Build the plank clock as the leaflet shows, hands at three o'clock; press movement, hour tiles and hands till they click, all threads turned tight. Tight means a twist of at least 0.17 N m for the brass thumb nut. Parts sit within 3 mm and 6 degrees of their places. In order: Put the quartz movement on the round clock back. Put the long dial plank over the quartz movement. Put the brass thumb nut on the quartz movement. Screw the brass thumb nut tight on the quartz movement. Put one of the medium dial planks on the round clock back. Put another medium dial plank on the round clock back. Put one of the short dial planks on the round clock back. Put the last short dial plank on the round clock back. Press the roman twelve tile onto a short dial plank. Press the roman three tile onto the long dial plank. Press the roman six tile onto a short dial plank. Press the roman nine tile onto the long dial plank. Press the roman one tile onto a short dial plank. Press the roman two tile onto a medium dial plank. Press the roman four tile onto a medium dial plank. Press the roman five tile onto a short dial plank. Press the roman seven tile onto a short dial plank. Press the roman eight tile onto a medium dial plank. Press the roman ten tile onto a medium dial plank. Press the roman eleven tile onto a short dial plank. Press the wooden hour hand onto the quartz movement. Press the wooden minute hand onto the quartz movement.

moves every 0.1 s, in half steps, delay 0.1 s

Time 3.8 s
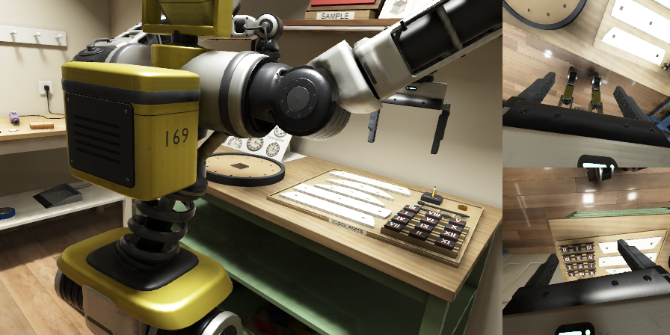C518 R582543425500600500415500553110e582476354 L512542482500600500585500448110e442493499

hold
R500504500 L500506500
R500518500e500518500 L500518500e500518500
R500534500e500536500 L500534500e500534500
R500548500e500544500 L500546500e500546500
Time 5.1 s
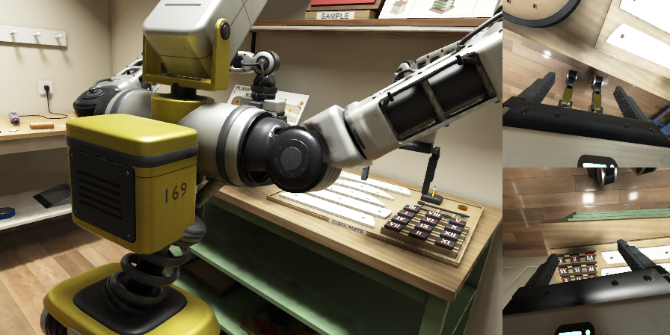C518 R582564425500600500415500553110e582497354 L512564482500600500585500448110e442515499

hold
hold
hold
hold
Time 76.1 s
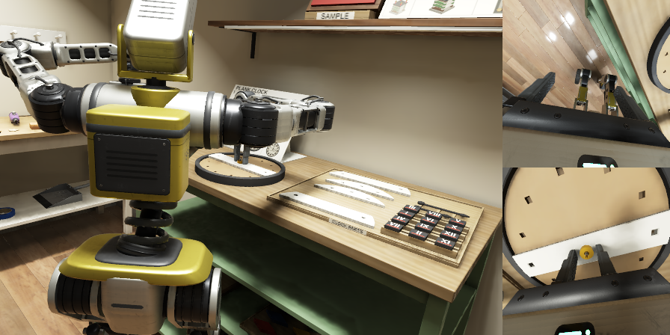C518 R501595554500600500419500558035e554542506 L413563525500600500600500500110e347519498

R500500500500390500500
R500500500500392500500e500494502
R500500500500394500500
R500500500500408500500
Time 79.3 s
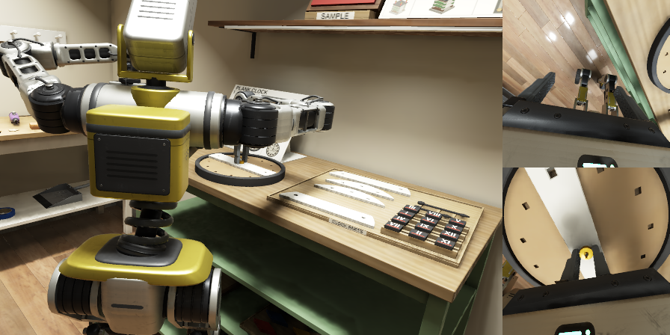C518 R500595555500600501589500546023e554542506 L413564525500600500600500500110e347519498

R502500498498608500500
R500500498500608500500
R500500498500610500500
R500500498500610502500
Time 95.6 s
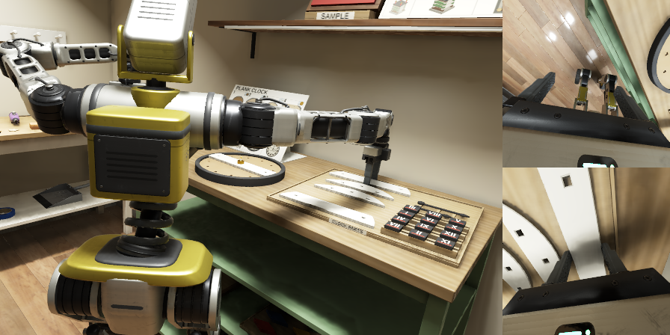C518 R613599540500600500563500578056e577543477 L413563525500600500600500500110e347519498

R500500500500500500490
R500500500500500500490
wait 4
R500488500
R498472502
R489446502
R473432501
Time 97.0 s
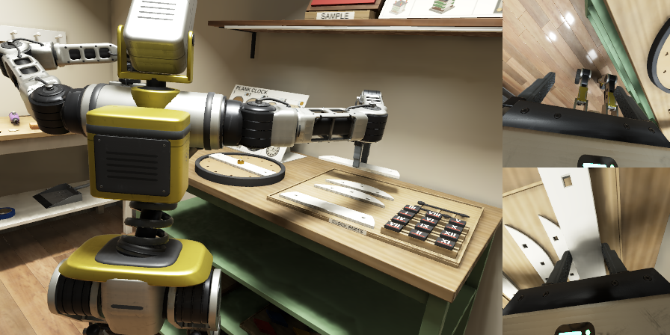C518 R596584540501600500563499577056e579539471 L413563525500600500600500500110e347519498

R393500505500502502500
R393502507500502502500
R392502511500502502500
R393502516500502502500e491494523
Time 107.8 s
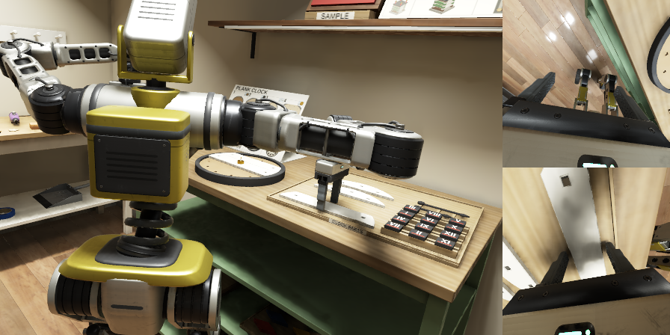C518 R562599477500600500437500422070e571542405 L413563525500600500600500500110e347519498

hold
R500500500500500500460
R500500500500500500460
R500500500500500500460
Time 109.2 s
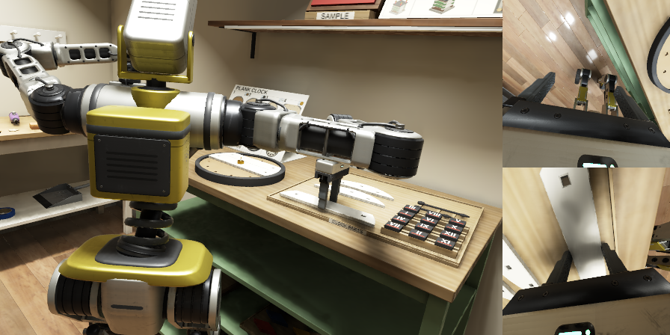C518 R563596477500600500437500422056e571542405 L413563525500600500600500500110e347519498

R511430527500486500500e522508535
R520444553500476500500
R526470574500468500500
R528488583500464500500
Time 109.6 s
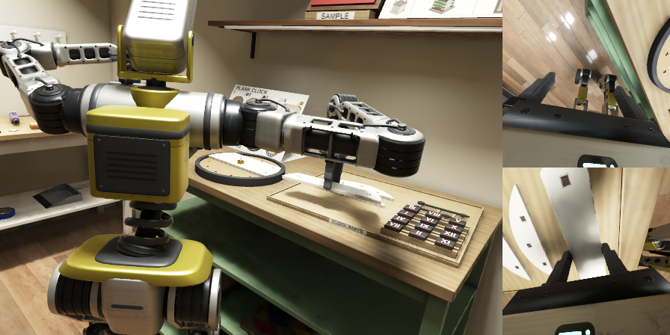C518 R567585487499600500451499413056e577542417 L413563525500600500600500500110e347519498

R525496580500462498500
R514500572502462498500
R502500562502462500500
R492500549500464500500
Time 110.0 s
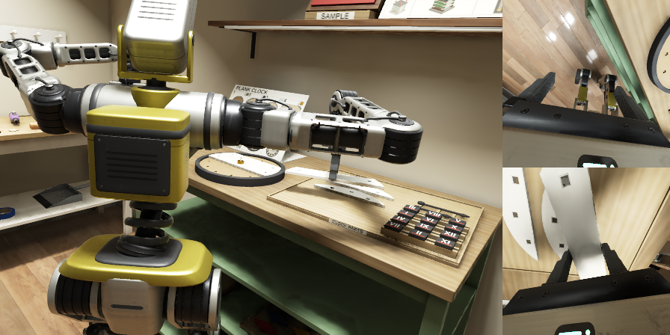C518 R569584504499600500481500402056e582540432 L413563525500600500600500500110e347519498

R486500542500464498500
R477500536502462498500
R470500529502462500500
R465500524500464500500
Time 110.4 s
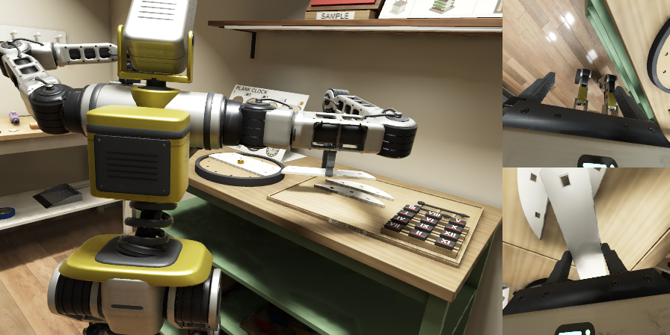C518 R564584511500600500508500400056e583540441 L413563525500600500600500500110e347519498

R461500521500464500500
R459500520500462500500
R458500518500462500500
R458500518500462500500
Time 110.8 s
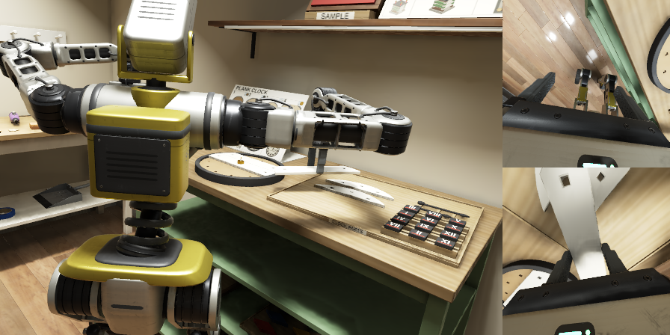C518 R556585515500600500532500405056e583540449 L413563525500600500600500500110e347519498

R458500518500464502500
R458500518500464502500
R458498518500462500500
R458498518500462500500
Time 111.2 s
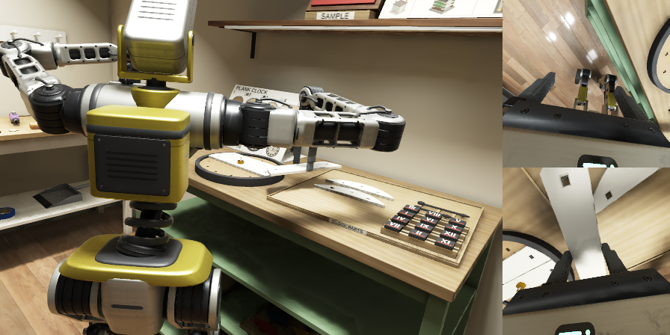C518 R547584519500600500557500418056e582541457 L413563525500600500600500500110e347519498

R460500519500464500500
R460500519502464500500
R457500520502462500500e490494539 Le502500500
R457500520500462500500
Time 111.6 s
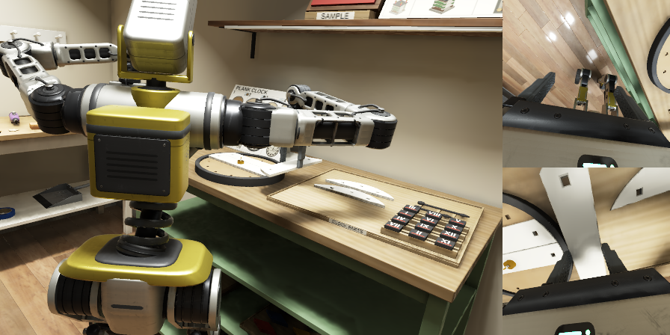C518 R538585523500600500578500437056e581541465 L413563525500600500600500500110e347519498

R460498519500464500500
R458500518500464500500
R458500518500462500500
R458500518500462500500
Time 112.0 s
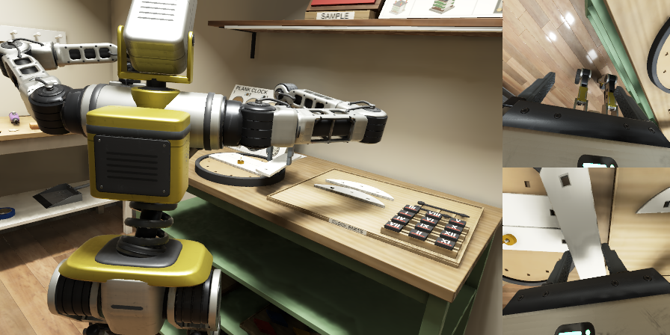C518 R529585527500600500592500461056e578540475 L413563525500600500600500500110e347519497

R460500519500464502500
R460500519500464502500
R458500518502462500500
R458500518502462500500
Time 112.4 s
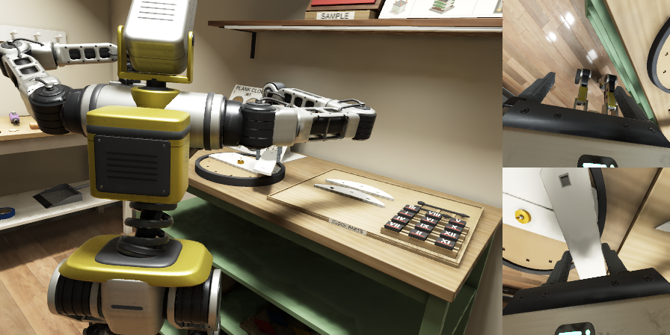C518 R520585531500600500599500489056e574540483 L413563525500600500600500500110e347519497

R459498520500462500500
R459498520500464500500
R458500518500464500500
R458500518500462500500
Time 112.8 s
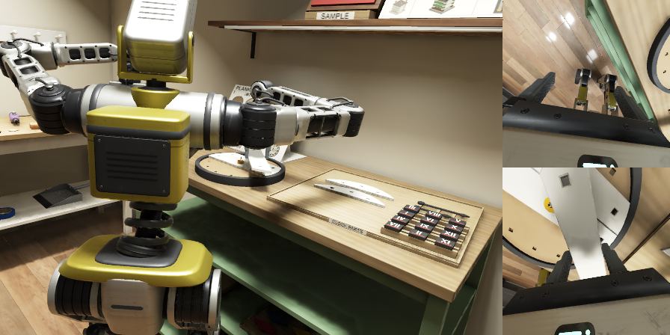C518 R511584535500600500599500516056e568541492 L413563525500600500600500500110e347519497

R458500518500462500500
R458500518502464500500e471494533
R460500519502464500500e472490529
R460500519500462500500e469494531
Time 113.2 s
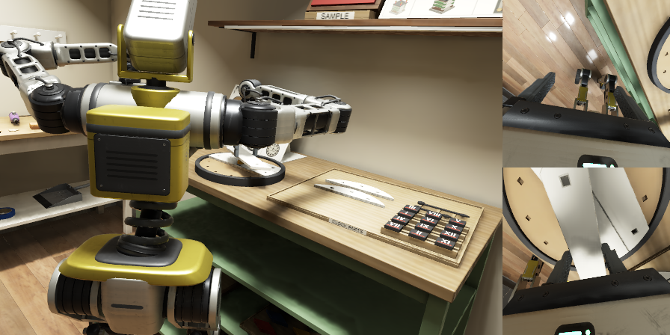C518 R502584539500600500590500543056e562539499 L413563525500600500600500500110e347519498

R458500518500462500500
R458498518500464500500
R462502517500466500500
R471518515500474502500
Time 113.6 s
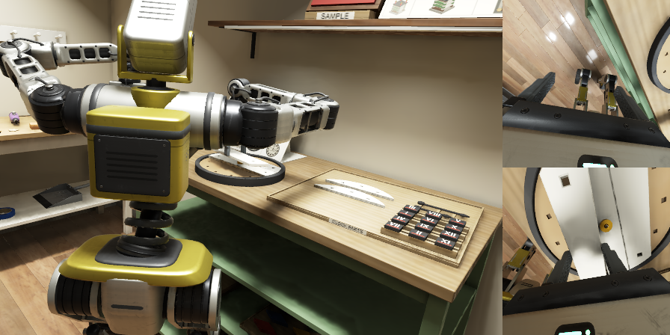C518 R493585543500600500573500568056e554539506 L413563525500600500600500500110e347519497

R480534510502482502500
R489534504502490500500
R496526501
R498512500
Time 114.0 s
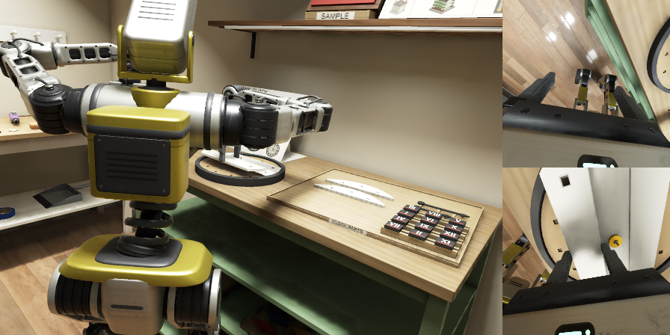C518 R490591544500600501569500573056e552542507 L413563525500600500600500500110e347519497

R500504500
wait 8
R500504500502498502500
R498510500505498505500
R498514500505500505500
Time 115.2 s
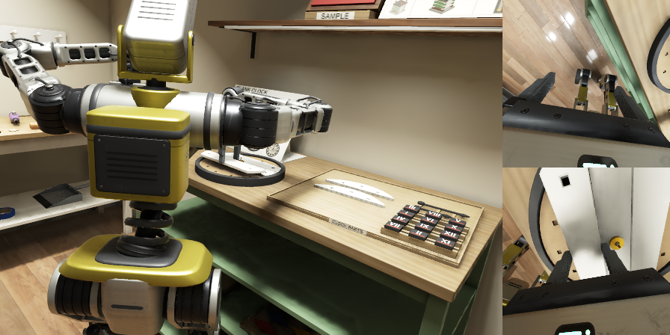C518 R490593544498600502568500573056e553544506 L413563525500600500600500500110e347519497

R500514498
R503512496
R505506497
R505508497495500497500
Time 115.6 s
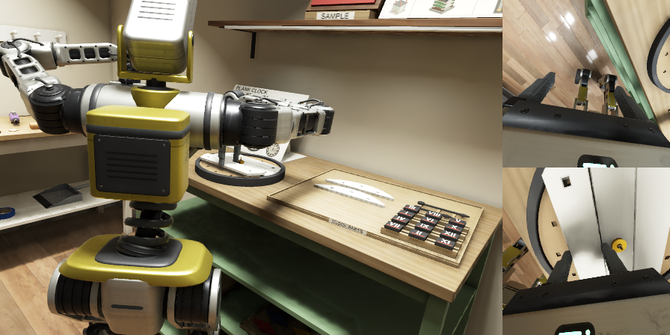C518 R490594544497600504568499573056e554544506 L413563525500600500600500500110e347519497

R503510496493500495500
R502510498
R500512498494502499510
R500510498496502499507
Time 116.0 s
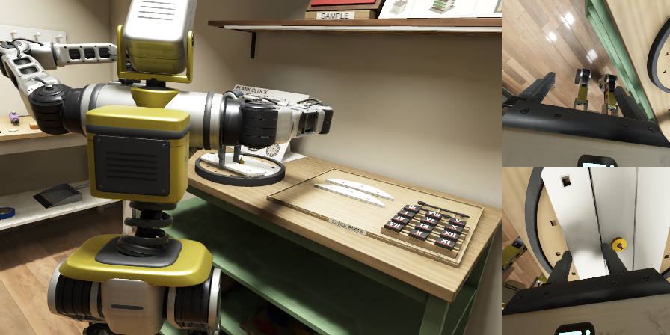C518 R491594544499600502568499573056e553544507 L413563525500600500600500500110e347519497

hold
R500502500
hold
hold
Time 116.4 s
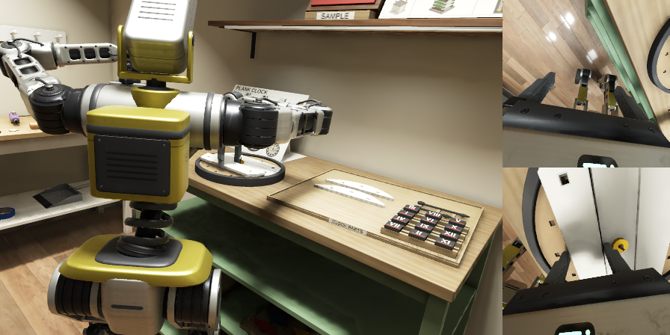C518 R491596544500600500569500573063e553545507 L413563525500600500600500500110e347519497

R500486500
R506470499500500500507
R529456496500498500500
R557454491
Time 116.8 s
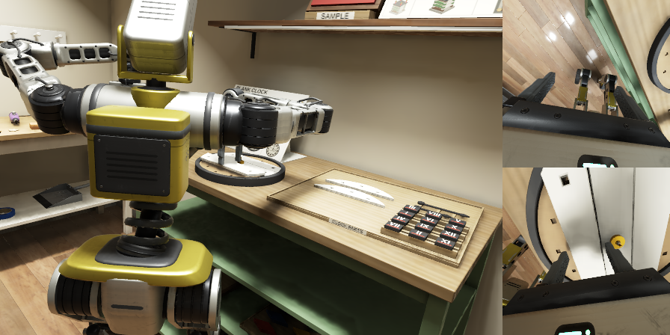C518 R493590543500600500568500573070e554542505 L413563525500600500600500500110e347519497

R585470484
R602490481500498500500
R610498479
R612500479498498500500
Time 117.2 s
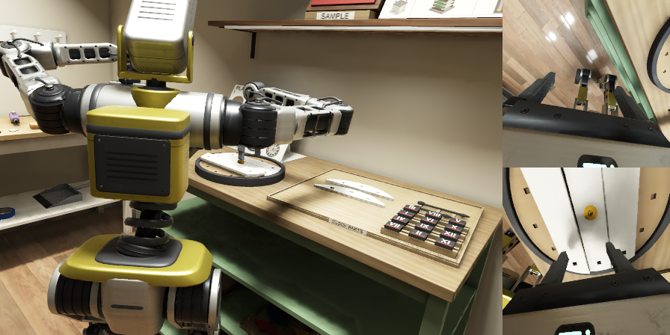C518 R514586539500600501568500574070e568541492 L413563525500600500600500500110e347519497

R612500481498496500500
R610502481
R610500479500498498500
R610500479500498498500
